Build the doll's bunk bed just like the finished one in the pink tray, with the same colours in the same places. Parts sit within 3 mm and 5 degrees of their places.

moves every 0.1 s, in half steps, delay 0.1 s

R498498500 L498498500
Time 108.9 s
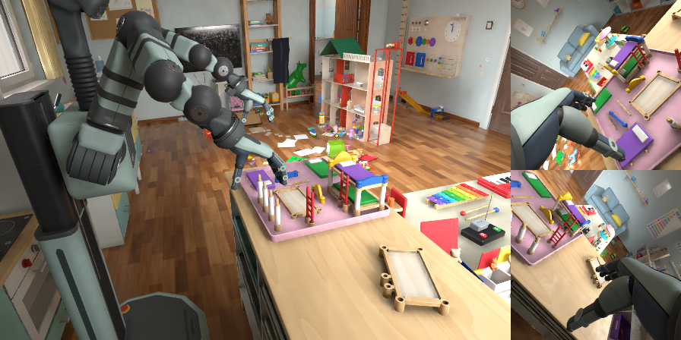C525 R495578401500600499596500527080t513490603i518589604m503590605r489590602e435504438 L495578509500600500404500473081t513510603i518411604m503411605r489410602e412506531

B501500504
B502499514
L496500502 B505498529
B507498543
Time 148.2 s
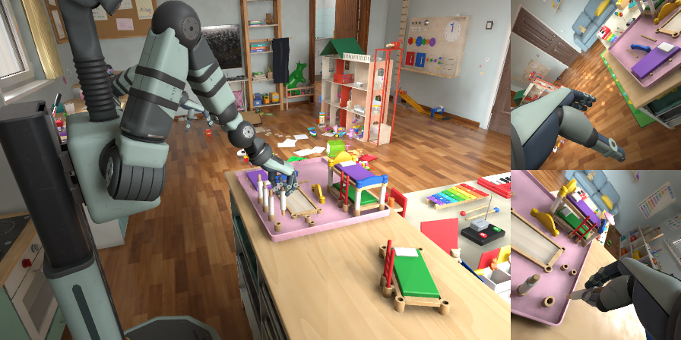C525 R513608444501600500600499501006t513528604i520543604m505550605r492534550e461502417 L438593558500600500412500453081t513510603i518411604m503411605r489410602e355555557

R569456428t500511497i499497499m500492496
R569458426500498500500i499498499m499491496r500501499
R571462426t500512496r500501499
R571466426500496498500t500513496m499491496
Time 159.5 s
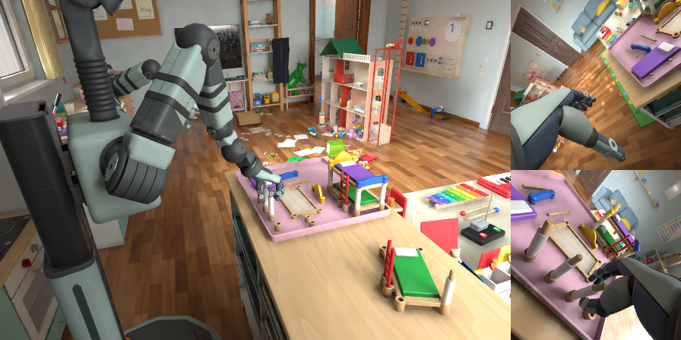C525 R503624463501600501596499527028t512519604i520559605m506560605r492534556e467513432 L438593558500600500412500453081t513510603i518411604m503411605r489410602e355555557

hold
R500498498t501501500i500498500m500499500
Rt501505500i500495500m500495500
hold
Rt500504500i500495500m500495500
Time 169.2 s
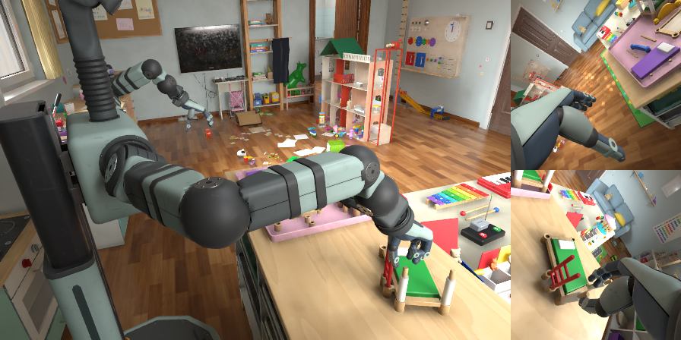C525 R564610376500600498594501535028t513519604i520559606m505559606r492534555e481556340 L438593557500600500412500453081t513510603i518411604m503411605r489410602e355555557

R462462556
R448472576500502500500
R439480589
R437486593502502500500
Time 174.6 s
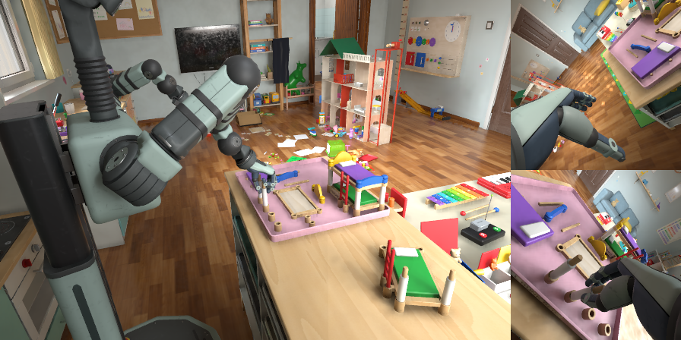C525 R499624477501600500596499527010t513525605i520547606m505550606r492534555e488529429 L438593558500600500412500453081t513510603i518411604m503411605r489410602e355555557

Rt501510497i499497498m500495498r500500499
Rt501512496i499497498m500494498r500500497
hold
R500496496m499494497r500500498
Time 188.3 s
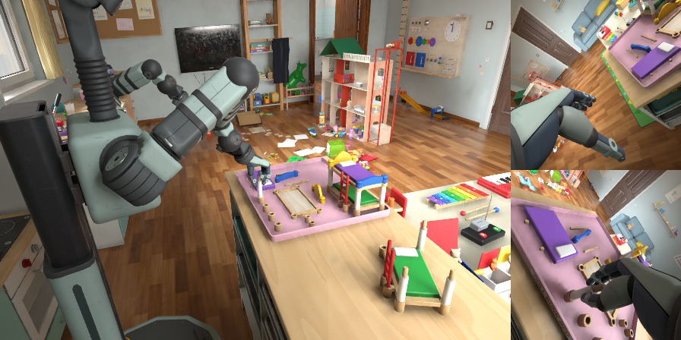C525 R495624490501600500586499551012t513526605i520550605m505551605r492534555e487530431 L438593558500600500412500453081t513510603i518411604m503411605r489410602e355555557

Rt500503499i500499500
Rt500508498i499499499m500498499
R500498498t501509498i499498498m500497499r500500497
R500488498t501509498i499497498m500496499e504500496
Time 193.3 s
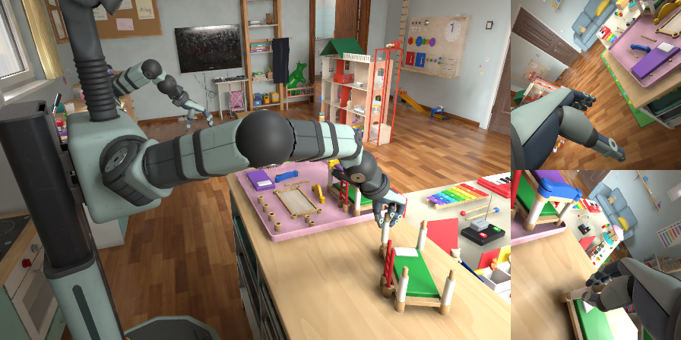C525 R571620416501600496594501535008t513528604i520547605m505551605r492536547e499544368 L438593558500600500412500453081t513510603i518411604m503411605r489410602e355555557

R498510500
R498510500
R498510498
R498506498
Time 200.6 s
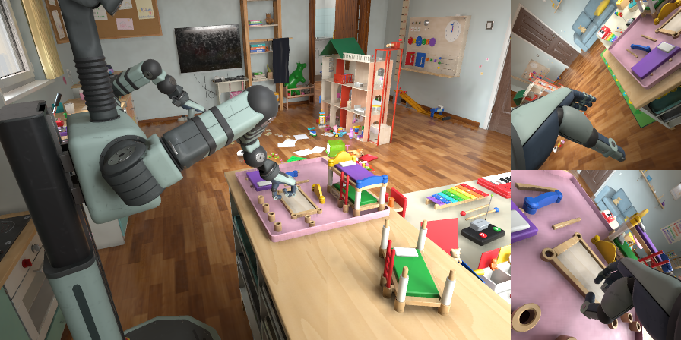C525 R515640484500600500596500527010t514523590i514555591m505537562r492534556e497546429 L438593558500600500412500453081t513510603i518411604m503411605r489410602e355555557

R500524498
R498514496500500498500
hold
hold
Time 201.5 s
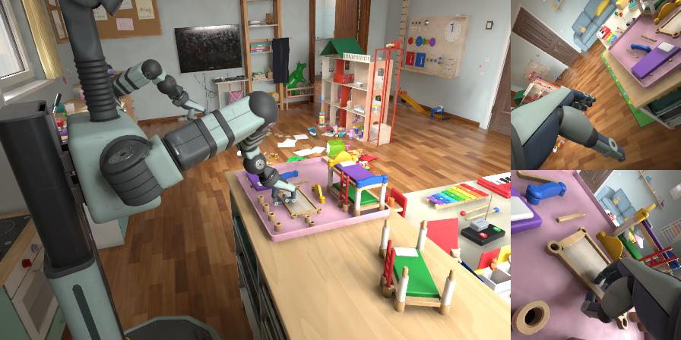C525 R515643484501600500596499527006t514526590i515553591m505536562r492534556e497549430 L438593558500600500412500453081t513510603i518411604m503411605r489410602e355555557

Ri500495500
Ri500495500
Rt500501500i500495500
Rt500503500i500499500
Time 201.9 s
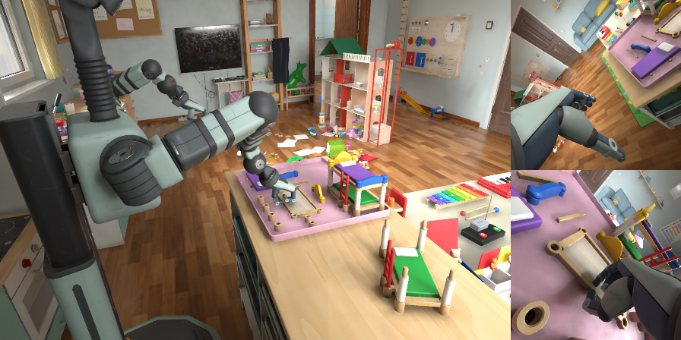C525 R515643484501600500596499527001t514528590i515548592m505536562r492534556e497549430 L438593558500600500412500453081t513510603i518411604m503411605r489410602e355555557

Rt501503499i501497498r500500499
Rt502510494i502490493m500500498r500500497
Rt503516490i504484489m500500497
Rt502517489i502483488r500500498
R500496498t502518489i502482488m500500497r500500498
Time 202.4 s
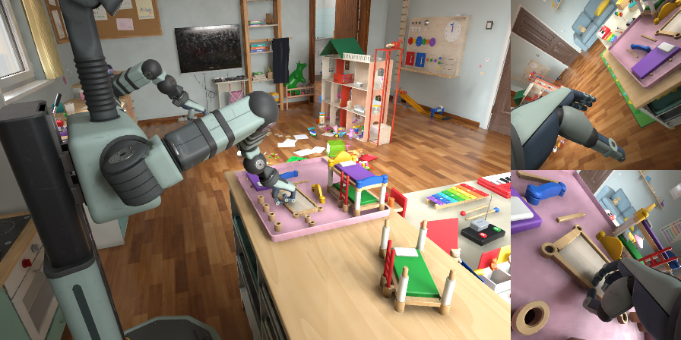C525 R515643484501600500596499527000t514530590i517547591m505537560r492534553e497549430 L438593558500600500412500453081t513510603i518411604m503411605r489410602e355555557

R500492498i503482487r500500498
R500484498t504519488m500500497r500500498
R500474498i504482486r500500498
R500464496
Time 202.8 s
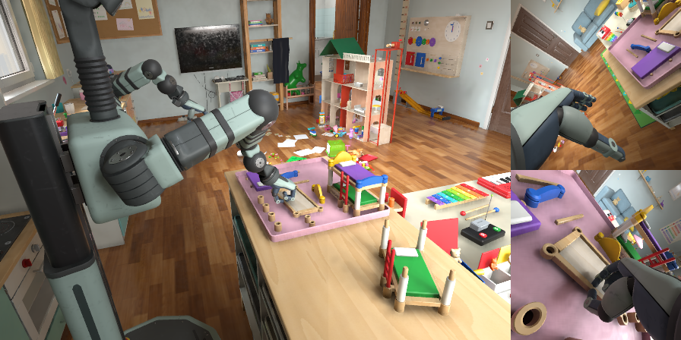C525 R516641484501600501596499527000t514530590i516547592m505537557r492534551e497548430 L438593558500600500412500453081t513510603i518411604m503411605r489410602e355555557

R501448492m500500498r500500498
R506432485500502500500
R517418468500504500500
R527414451500506498500m500501498r500501498e503452435
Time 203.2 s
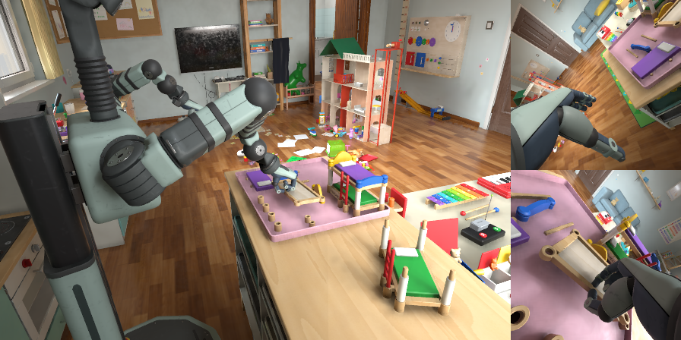C525 R517630482501600500597499526000t513530590i516547593m505537555r492534549e496540426 L438593558500600500412500453081t513510603i518411604m503411605r489410602e355555557

R535422434502508498500
R542434423500510498500
R548444417500512498500
R551452414500512498500r500501500
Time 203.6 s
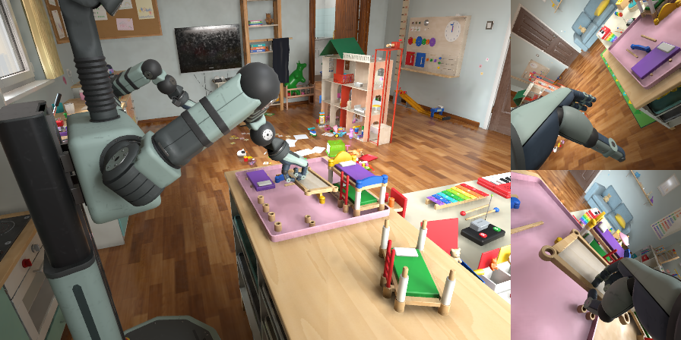C525 R525614468502600501598498520000t513530590i516547593m505538553r492535547e497531411 L438593558500600500412500453081t513510603i518411604m503411605r489410602e355555557

R551462412500512498500
R553468408500512496500
R553474408500514496500e500506420
R555478408500514496500
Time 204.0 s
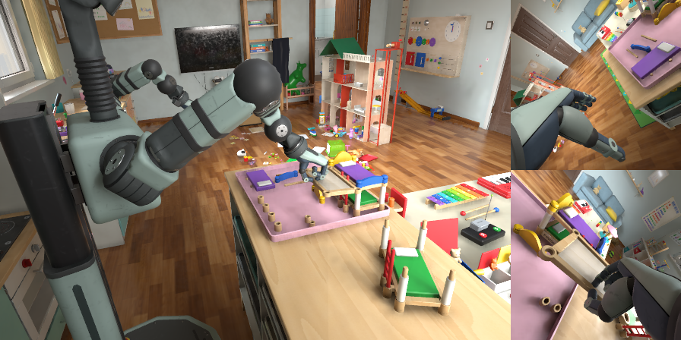C525 R537606448504600500599496510000t513530590i516547593m505538553r492536547e496528389 L438593558500600500412500453081t513510603i518411604m503411605r489410602e355555557

R554484406500514496500
R554486406500512496500
R554490406500512498500
R554494406500514498500
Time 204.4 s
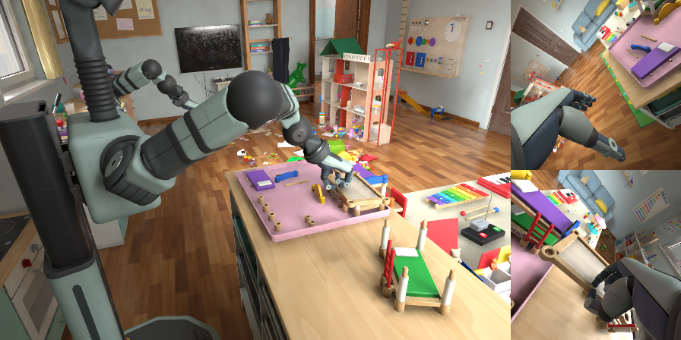C525 R547604431506600500600494502000t513530590i516547593m505538553r492536547e495530377 L438593558500600500412500453081t513510603i518411604m503411605r489410602e355555557

R554498406500514496500
R554502406500514496500
R552506406500514496500e493534452
R551514408500512496500
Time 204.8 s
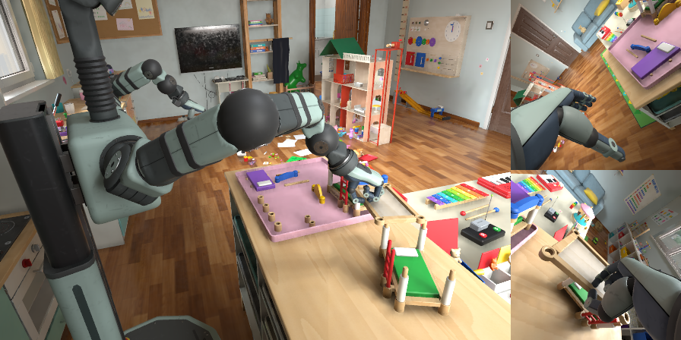C525 R560604409507600499599493490000t513530590i516547593m505538553r492536547e493537363 L438593558500600500412500453081t513510603i518411604m503411605r489410602e355555557

R546522419500510496500
R539526434500510498500
R525528455500508498500
R513526474
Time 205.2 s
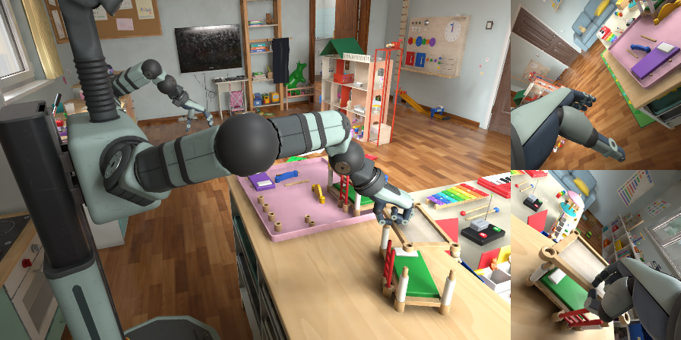C525 R568609396508600498598492484000t513530590i516547593m505538553r492536547e492541358 L438593557500600500412500453081t513510603i518411604m503411605r489410602e355555557

R503516490
hold
hold
hold
hold
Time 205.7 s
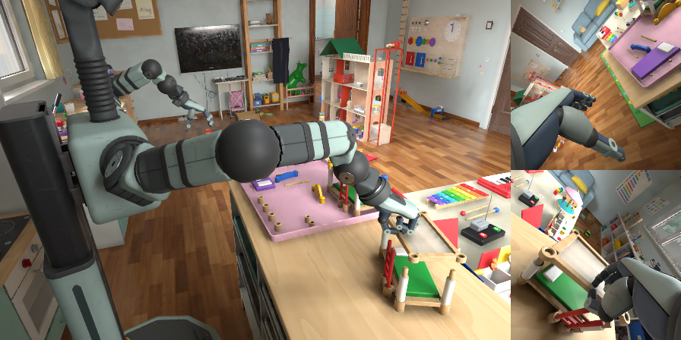C525 R570612394509600498598491483000t513530590i516547593m505538553r492536547e492544357 L438593558500600500412500453081t513510603i518411604m503411605r489410602e355555557

hold
hold
R496496502
hold
R498498500
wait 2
R496500498504506498500
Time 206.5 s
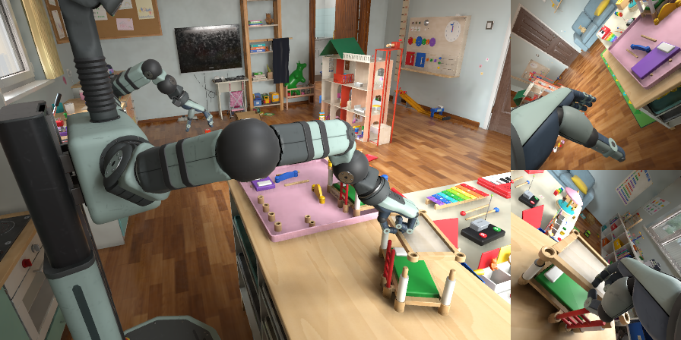C525 R569612394509600498598491483000t513530590i516547593m505538553r492536547e492543357 L438593558500600500412500453081t513510603i518411604m503411605r489410602e355555557

R496504498510512497500
R496506498510514497500t506518489i505481485
R496506498508510497500
R496506500
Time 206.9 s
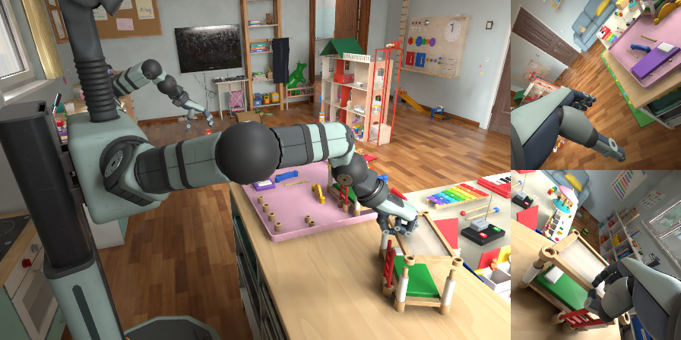C525 R569613394511599503596490476000t514530591i515547593m505538553r492536547e492544356 L438593557500600500412500453081t513510603i518411604m503411605r489410602e355555557

hold
R498502498
hold
hold
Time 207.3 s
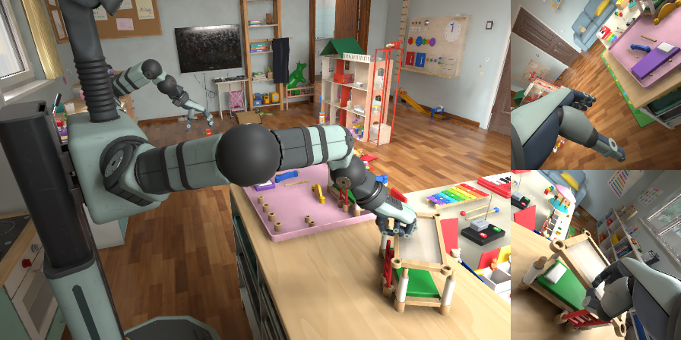C525 R569614394511599504596490475000t516529591i515546592m505538553r492536547e492545356 L438593558500600500412500453081t513510603i518411604m503411605r489410602e355555557

hold
R498478500
R498464500500498500500
R498474500496484504500
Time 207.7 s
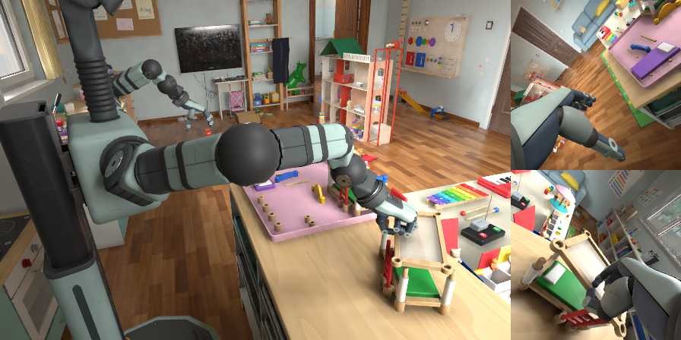C525 R569612394511599504596490475000t516529591i515546592m505538553r492536547e492544356 L439593557500600500412500453081t513510603i518411604m503411605r489410602e355555557

R500498498493472509500
R502510496493470511500
R502508498495478507500
R500504498496488502500
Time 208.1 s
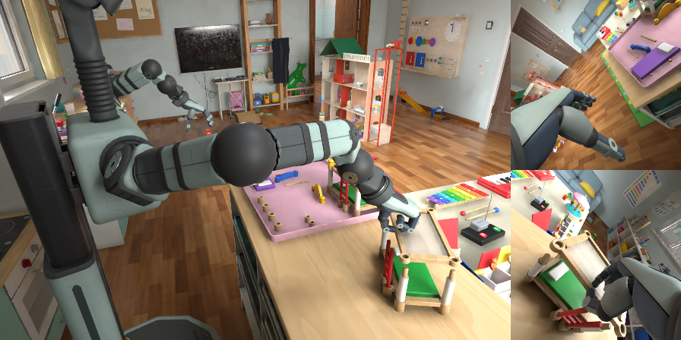C525 R569612394504600501600496492000t516529591i515546592m505538553r492536547e491544355 L438593557500600500412500453081t513510603i518411604m503411605r489410602e355555557

Rt502519487
hold
hold
R494502501
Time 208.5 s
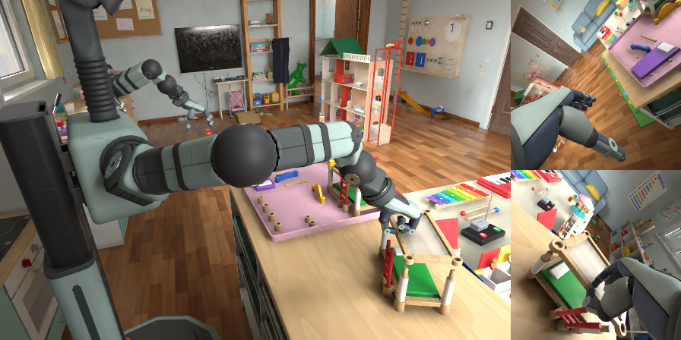C525 R569612394504600500600496496000t516529591i515546592m505538553r492536547e491544355 L438593558500600500412500453081t513510603i518411604m503411605r489410602e355555557

R492506501502502498500
R494508499
R496506498
R498504500
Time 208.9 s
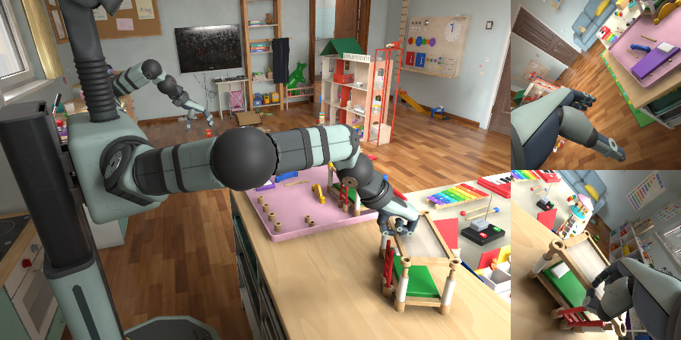C525 R568614394505600501600495495000t516529591i515546592m505538553r492536547e491545354 L438593557500600500412500453081t513510603i518411604m503411605r489410602e355555557

hold
R498498500
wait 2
R498500498
R498502498498500498500
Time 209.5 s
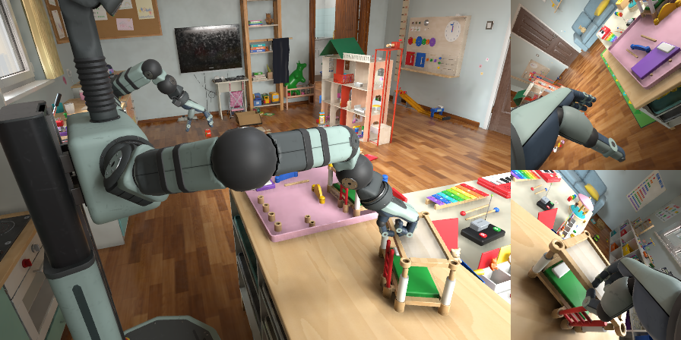C525 R568614394505600501600495495000t516529591i515546592m505538553r492536547e491545354 L438593557500600500412500453081t513510603i518411604m503411605r489410602e355555557

R498506498
R498508500
R498510500
R498510500
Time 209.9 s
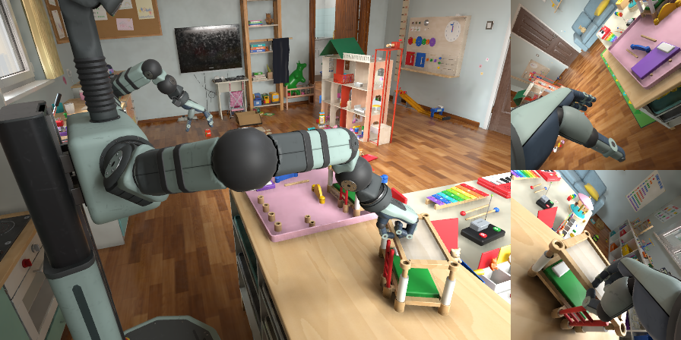C525 R568615394505600500600495495000t516529591i515546592m505538553r492536547e491546354 L438593558500600500412500453081t513510603i518411604m503411605r489410602e355555557

R498510498
R498510498
R498510500
R498510500
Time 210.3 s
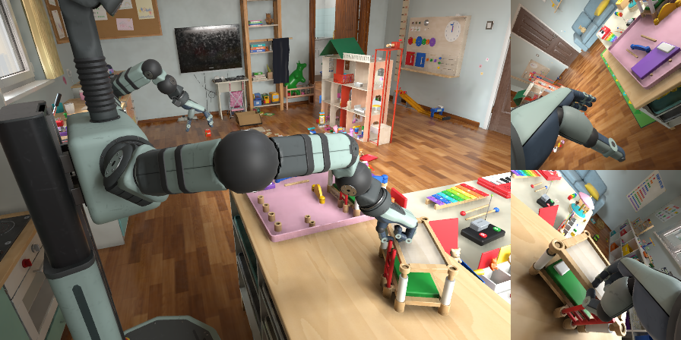C525 R568618394505600500600495495000t516529591i515546592m505538553r492536547e492546354 L438593557500600500412500453081t513510603i518411604m503411605r489410602e355555557

R498510500
R498510498
R498508498
hold
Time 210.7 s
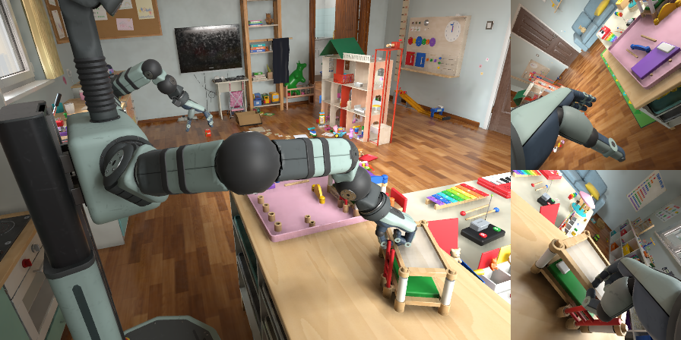C525 R568621394505600500600495495000t516529591i515546592m505538553r492536547e492547354 L438593558500600500412500453081t513510603i518411604m503411605r489410602e355555557

hold
hold
hold
hold
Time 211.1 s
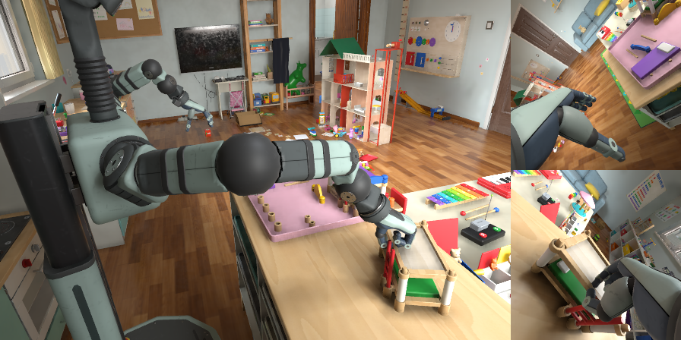C525 R568621394505600500600495495000t516529591i515546592m505538553r492536547e492548354 L438593557500600500412500453081t513510603i518411604m503411605r489410602e355555557

hold
R498498500t500511494i502489493
Rt500501500i500499500
R498500500t500499500i499500500
Rt500499500i499501500
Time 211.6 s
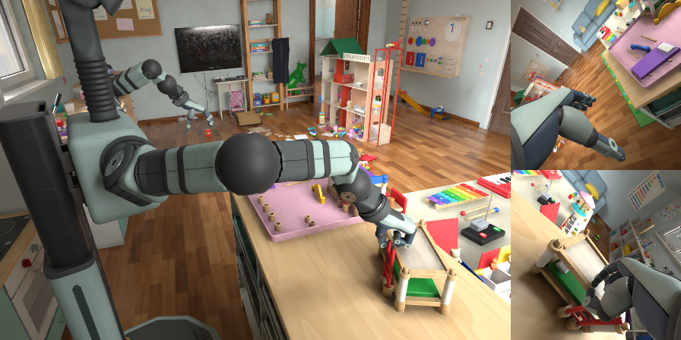C525 R568621394505600500600495495001t516529591i516546593m505538553r492536547e492547354 L438593557500600500412500453081t513510603i518411604m503411605r489410602e355555557

Rt500499500
Rt500498500i500501500
Rt500495500i499505499
Rt500492500i499511499m500499504r500499504
Rt499495500i499508499m500499506
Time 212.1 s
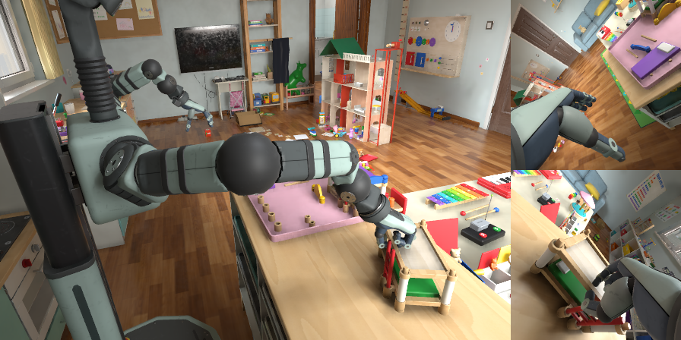C525 R568622394505600500600495495006t515525591i515551592m505537553r492536547e492548354 L438593557500600500412500453081t513510603i518411604m503411605r489410602e355555557

Rt499499499m500499506r500499505
R498492498m500500505r500499504
R498478498r500499504
R498458500i500499500m500500502
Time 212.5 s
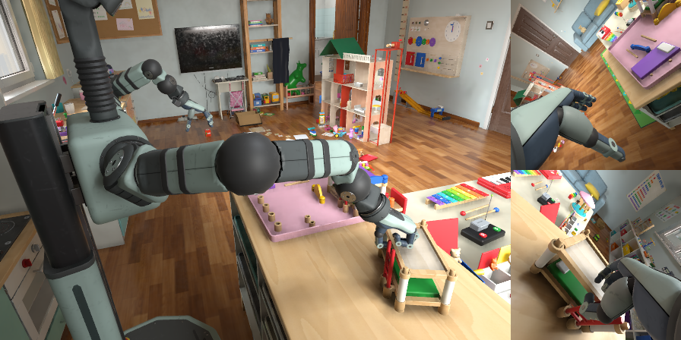C525 R568620394505600500600495495012t515522590i514557592m505536561r492534554e492547354 L438593557500600500412500453081t513510603i518411604m503411605r489410602e355555557

R498440500e494486499
R498432500m500500501
R498434498
R498450498
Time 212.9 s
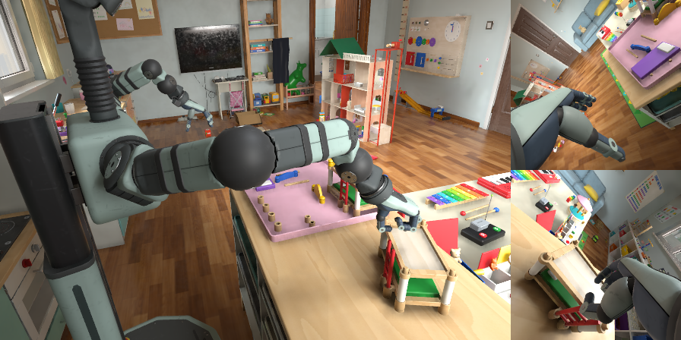C525 R568607394505600500600495495011t515522590i514556592m505536562r492534555e490543354 L438593557500600500412500453081t513510603i518411604m503411605r489410602e355555557

R498474500
hold
hold
hold
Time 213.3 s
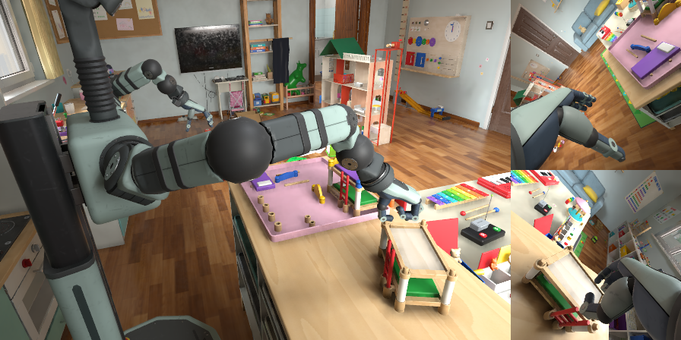C525 R568604394505600500600495495011t515522590i514556592m505536562r492534555e490542354 L438593558500600500412500453081t513510603i518411604m503411605r489410602e355555557

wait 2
B505503509
B514508526
B524514545
B530517556
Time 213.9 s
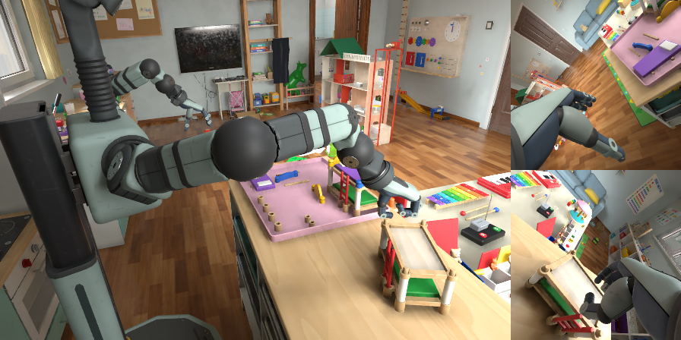C525 R570604400505600501600495498011t515522590i514556592m505536562r492534555e493542359 L436592560500600501413500450081t513510603i518411604m503411605r489410602e353555558

B531518559
B528517553
B521513539
R493494489502500500500 B511506520
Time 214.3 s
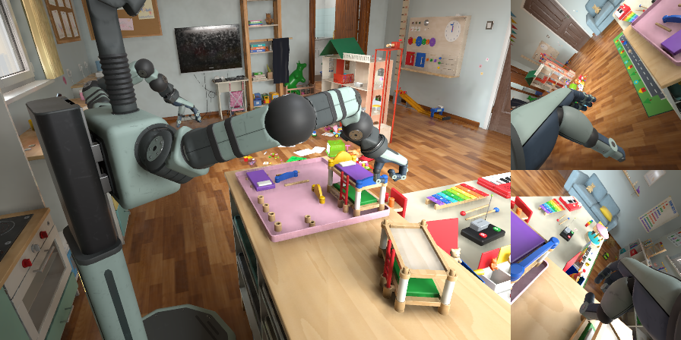C525 R582604448505600500599495515011t515522590i514556592m505536562r492534555e513542394 L421594581500600500424500435081t513510603i518411604m503411605r489410602e338555563

hold
hold
R501502494
hold
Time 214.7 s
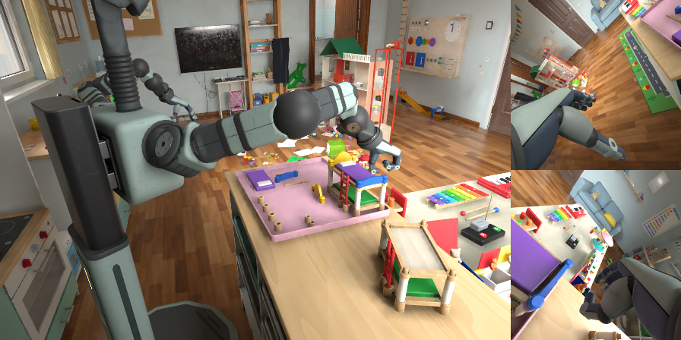C525 R582604451505600502598495517011t515522590i514556592m505536562r492534555e514542395 L418593581500600500425500434081t513510603i518411604m503411605r489410602e338555563

hold
hold
hold
hold
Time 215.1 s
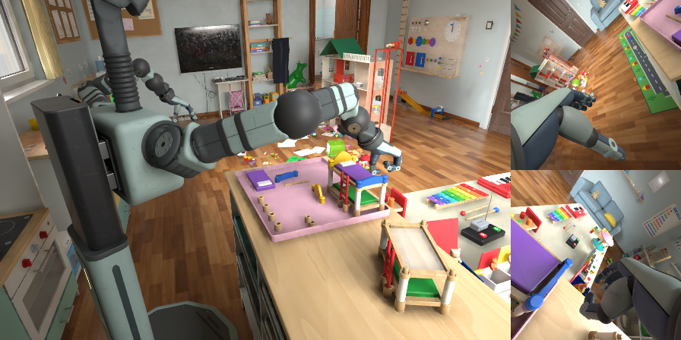C525 R582604452505600501598495517011t515522590i514556592m505536562r492534555e514542395 L419594583500600500425500434081t513510603i518411604m503411605r489410602e338555563

hold
hold
R489496509500488500500
R476494519500476500500
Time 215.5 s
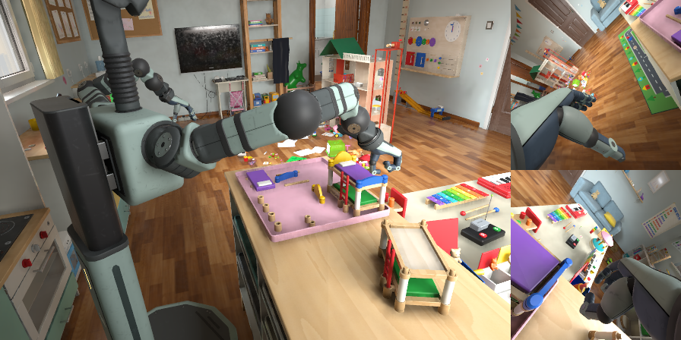C525 R582604452505600501598495517011t515522590i514556592m505536562r492534555e514542395 L419593582500600500425500434081t513510603i518411604m503411605r489410602e338555563

R463496530500462500500
R454500537500452500500
R446504544500444500500
R443508548500440500500
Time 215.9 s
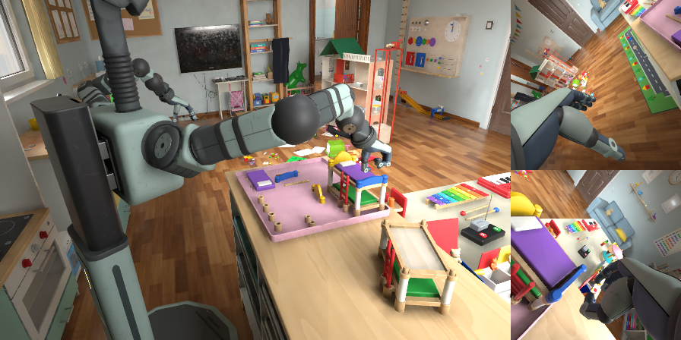C525 R575604458504600502591495541011t515522590i514556592m505536562r492534555e513544391 L418593582500600500425500434081t513510603i518411604m503411605r489410602e338555563

R441510550500438500500
R441510550500438500500
R441510550500438500500
R441512550500438500500
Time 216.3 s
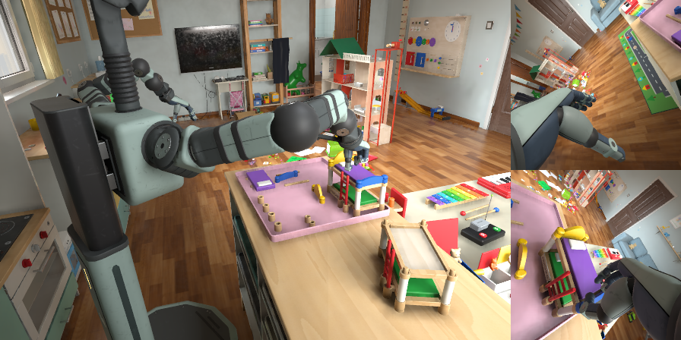C525 R562606470503600503560496580011t515522590i514556592m505536562r492534555e513546390 L419593582500600500425500434081t513510603i518411604m503411605r489410602e338555563

R443514550498438500500
R443514550498438500500
R441512550500438500500
R441514550500438502500e517494545
